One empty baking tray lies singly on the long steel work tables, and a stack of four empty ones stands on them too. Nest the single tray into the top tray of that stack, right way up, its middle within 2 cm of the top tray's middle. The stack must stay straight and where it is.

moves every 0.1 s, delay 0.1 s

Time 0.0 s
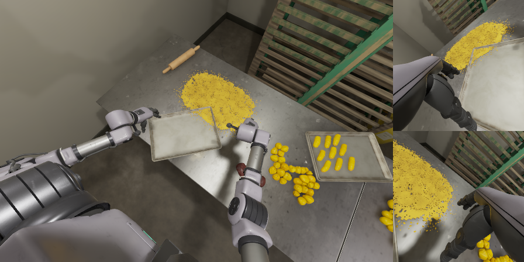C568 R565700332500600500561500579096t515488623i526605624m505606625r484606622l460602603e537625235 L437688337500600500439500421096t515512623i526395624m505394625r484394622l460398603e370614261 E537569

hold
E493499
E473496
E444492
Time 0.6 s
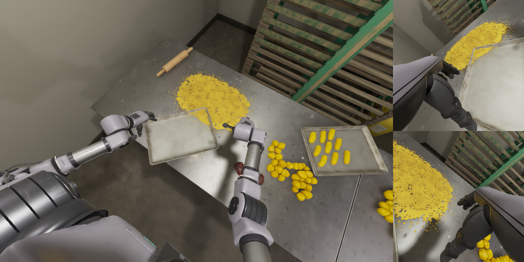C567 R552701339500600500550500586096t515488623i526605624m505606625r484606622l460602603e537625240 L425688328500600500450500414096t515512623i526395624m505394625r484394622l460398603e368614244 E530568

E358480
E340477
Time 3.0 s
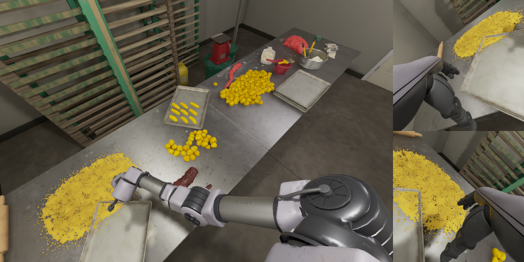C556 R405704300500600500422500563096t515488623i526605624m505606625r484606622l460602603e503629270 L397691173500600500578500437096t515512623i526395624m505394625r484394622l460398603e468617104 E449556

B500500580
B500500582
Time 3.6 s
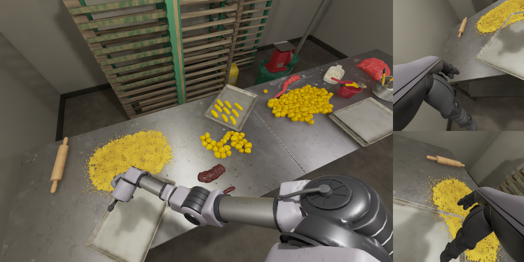C556 R405704300500600500422500563096t515488623i526605624m505606625r484606622l460602603e501629269 L397691173500600500577500437096t515512623i526395624m505394625r484394622l460398603e471617103 E449556

B500500578
B500500571
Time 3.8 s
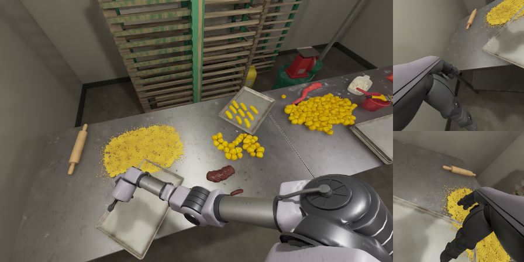C556 R405704300500600500422500563096t515488623i526605624m505606625r484606622l460602603e501629269 L397691173500600500577500437096t515512623i526395624m505394625r484394622l460398603e471617103 E449556

B500500563
B500500556
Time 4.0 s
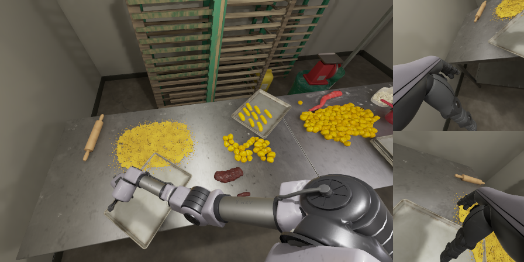C556 R405704300500600500422500563096t515488623i526605624m505606625r484606622l460602603e501629269 L397691173500600500578500437096t515512623i526395624m505394625r484394622l460398603e471617103 E449556

B500500546
B500500536
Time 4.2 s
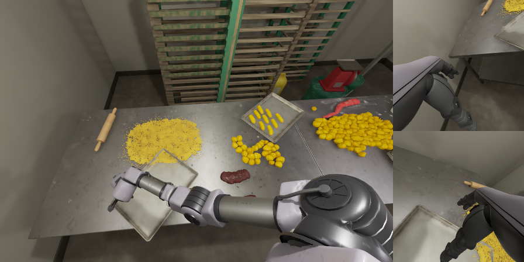C556 R405704300500600500422500563096t515488623i526605624m505606625r484606622l460602603e502629270 L397691173500600500577500437096t515512623i526395624m505394625r484394622l460398603e469617104 E449556

B500500524
B500500513
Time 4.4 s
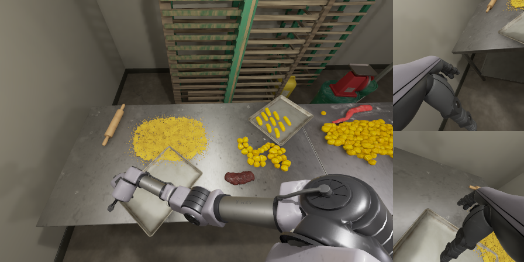C556 R405704300500600500422500563096t515488623i526605624m505606625r484606622l460602603e502629269 L397691173500600500578500437096t515512623i526395624m505394625r484394622l460398603e470617104 E449556

hold
hold
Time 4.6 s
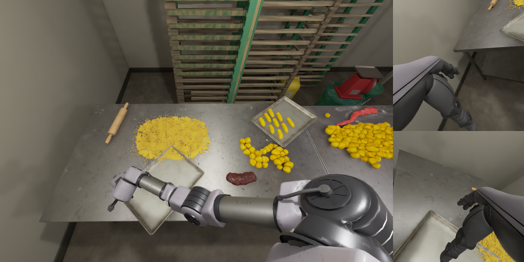C556 R405704300500600500422500563096t515488623i526605624m505606625r484606622l460602603e501629269 L397691173500600500578500437096t515512623i526395624m505394625r484394622l460398603e471617103 E449556

hold
hold
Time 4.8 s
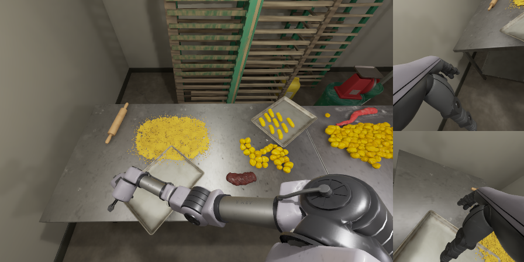C556 R405704300500600500422500563096t515488623i526605624m505606625r484606622l460602603e501629269 L397691173500600500578500437096t515512623i526395624m505394625r484394622l460398603e471617103 E449556

R500499504501500501500t500502501i500499501m500498500r500498500l500499501 L500499502500501500500t500499501i500501501m500502500r500502500l500501501
R500498510503501503500t500505501i500495501m500495500r500495500l501496502 L500497505500502500500t500495501i500505501m500505500r500505500l501504502
R499495520506502506500t500508501i499492501m500492500r501492500l501494503 L501494510501504500500t500492501i499508501m500508500r501508500l501506503
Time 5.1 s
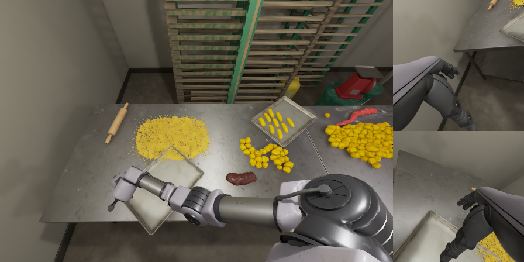C556 R405704301499600501422499563096t515489623i526604625m505605625r484605622l460601604e502629269 L397691173500600500577500436096t515511623i526396625m505395625r484395622l460399604e471618103 E449556

R499492528509503509500t500509501i499491500m500490500r501490500l501493503 L501491515501506500500t500490501i499509500m500510500r501510500l501507503
R500487539513503513500t500510500i500495499m500489500r501490500l501494503 L502487521501509500500t500490500i500505499m500511500r501510500l501506503
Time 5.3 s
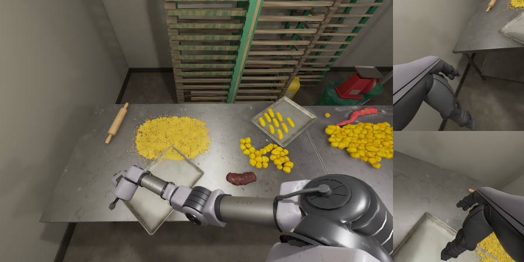C556 R405703304496600504423494564091t515493624i525597627m505601625r484601622l461598605e503630270 L397690175500600500576500435091t515507624i525403627m505399625r484399622l461402605e470618104 E449556

R503483546517503516500t500511500i500497498m500489500r501490500l501494503 L502484526501511500500t500490500i500503498m500511500r501510500l501506503
R505474552520501519500t500511500i500496499m500489500r501490500l501493502 L503482531502514500500t500489500i500504499m500511500r501510500l501507502
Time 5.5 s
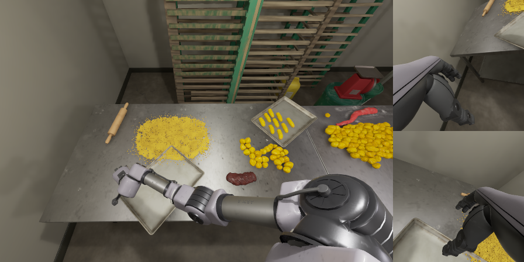C556 R405700315485598516427479564076t515501625i525592626m505593625r485593622l462593607e507633271 L397687180500600501570501429076t515499624i525408626m505408625r485407622l462407607e469619105 E449556

R507467554523499521500t500511500i499493500m500489500r501489500l502491502 L502481536502515500500t500489500i499507500m500511500r501511500l502509502
R509460550524496521500t500511500i499490500m500489500r501489500l502491501 L502481537502516500500t500489500i499510500m500511500r501511500l502509501
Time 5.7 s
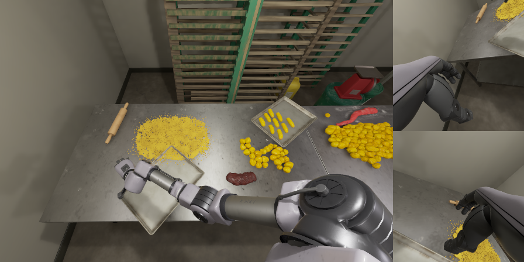C556 R405693326472591530431460560065t515508625i524590626m505586625r486586622l463588609e512636272 L398683187500600503563502422065t515492624i524410626m505415625r486414622l463412609e467622109 E449556

R510457542524493521500t500509500i499489500m500495500r500495500l502491500 L503481538502516500500t500491500i499511500m500505500r500505500l502509500
R510462528520491517500t500502500i499490500m500495500r500495500l501496500 L502484532502514500500t500497500i499510500m500505500r500505500l501504500
